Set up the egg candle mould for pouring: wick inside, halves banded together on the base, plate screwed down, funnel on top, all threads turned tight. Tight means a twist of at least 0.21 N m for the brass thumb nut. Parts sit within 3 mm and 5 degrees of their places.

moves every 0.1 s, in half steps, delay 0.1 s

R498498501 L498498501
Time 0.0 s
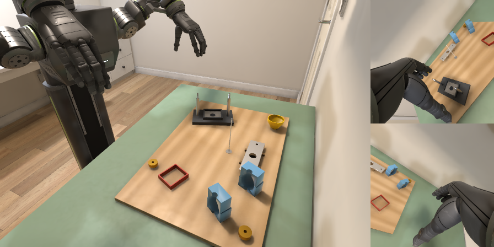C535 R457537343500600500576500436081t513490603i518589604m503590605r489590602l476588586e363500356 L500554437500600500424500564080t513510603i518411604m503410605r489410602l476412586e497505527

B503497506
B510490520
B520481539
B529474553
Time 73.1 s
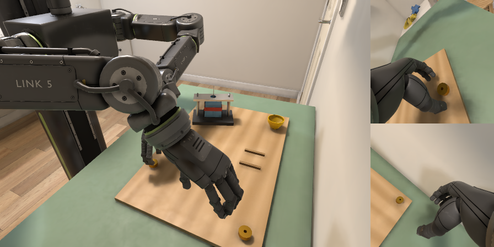C535 R507572308500600501590501457058t513504604i518574605m504574605r490575602l477575592e410524321 L474606368500600500517500599053t513494605i520428605m505428605r492467555l482467550e503543459

L495504497500500500500
hold
hold
hold
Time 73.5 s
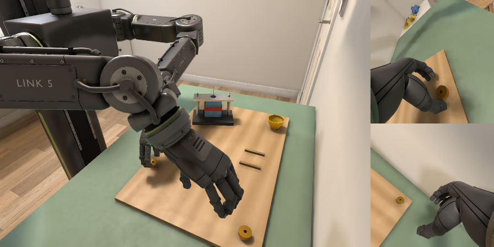C535 R507572308500600501590501457058t513504604i518574605m504574605r490575602l477575592e410524321 L473606367500600500517500599053t513494605i520428605m505428605r492467555l482467550e503544458

hold
hold
L499498504
hold
hold
L501498504
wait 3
L498504502t500497500i500503500m500503500
L498512502t500495500i500505500m500505500
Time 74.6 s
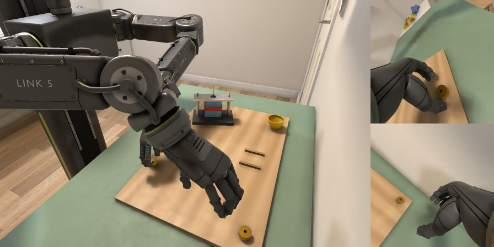C535 R507572308500600501590501457058t513504604i518574605m504574605r490575602l477575592e410524321 L473606367500600500517500599053t513494605i520428605m505428605r492467555l482467550e503544458

L498522502i500505500
L499528504t500496500i500505500m500505500
L499526504t500500499i500501500m501500500
L498520502t500495500i499503500m500502500r500500499
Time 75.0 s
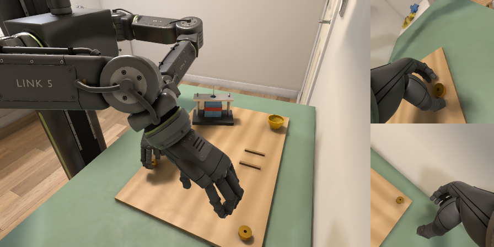C535 R507572308500600501590501457058t513504604i518574605m504574605r490575602l477575592e410524321 L473610367500600501517499599042t513489605i520434605m505434605r492467555l482467550e503546458

L498512502t500499500i500501500r499500500
L498506502t500497500
L498504502t500493499i500504499m500504499r500499499l500500499
Lt500499500i500501500m500501500r500499500l500500501
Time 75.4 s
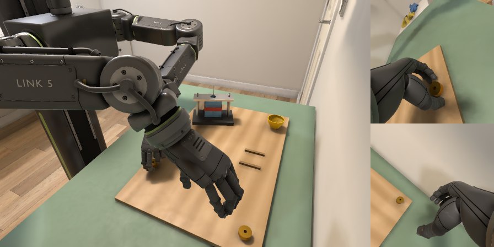C535 R507572308500600501590501457058t513504604i518574605m504574605r490575602l477575592e410524321 L473612367500600500517500599038t513486604i520435605m505435605r491467555l482467550e502547458

L498500502
Li500498501m500498501r500500501l500500501
Lt500502500i500499500
hold
Lt500494500i500506500m500506500
Lt500488500i500512500m500512500
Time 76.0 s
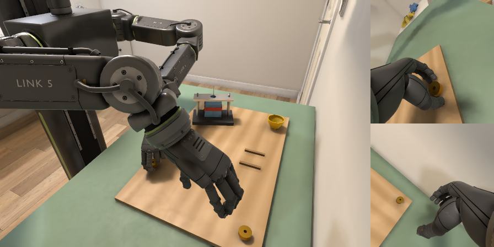C535 R507572308500600501590501457058t513504604i518574605m504574605r490575602l477575592e410524321 L473612367500600500517500599038t513486604i520436605m505435605r492466556l482467550e502548457

Lt500494499i500502499m500503499l500500499
Lt501482495i499509498m500509497r500500498l500500498
Lt503470487i498514495m499514493
Lt505464482i497520493m499520491r500500497l501500498
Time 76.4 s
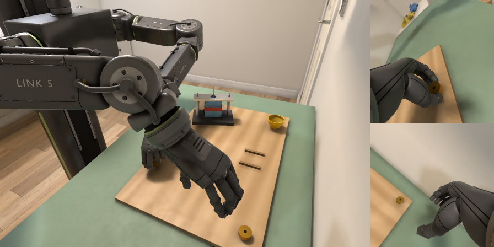C535 R507572308500600501590501457058t513504604i518574605m504574605r490575602l477575592e410524321 L473612367500600500517500599022t513477604i520442605m505442605r492466555l482467550e502548457

L503494505500498500500l501500498
L513486512500492500500t504466482i498519493m500520491r500500498
L533472528500480500500i499520493r500500498l500500498
L561460546500462500500r500500498
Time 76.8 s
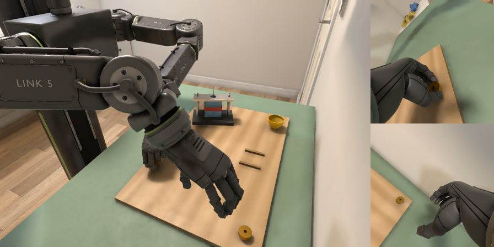C535 R507572308500600501590501457058t513504604i518574605m504574605r490575602l477575592e410524321 L474612368500600501516499599018t515474603i519444605m504444604r492466552l482467547e503547458

L588450567500446500500t502466482i497518493r500500498l500500498e525466578
L608444581500434500500t501468484i496516494m500517492r500500498e525464595
L619438589500428500500t501471487i497514495m500516494r500500498l500499498e519462598
L624436592500424500500t501472488i498514495m500515494r500499498e513464597
